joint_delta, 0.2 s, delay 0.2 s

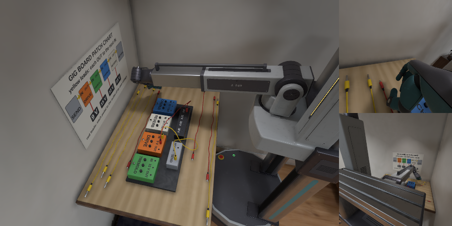R joints -2 80 233 -40 -100 141, 722 -123 110, 18 -27 -95, -69 -72 7, 8, tips 17 29 104, 18 67 105, 7 36 87, -8 31 78, -18 32 71. Torso joints 695. Base. Camera 290 777 902, 24 -65 -72, -94 -33 -1

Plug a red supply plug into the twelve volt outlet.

R520481521536486605499t500500500i500500500m500500500r500500500l501500500
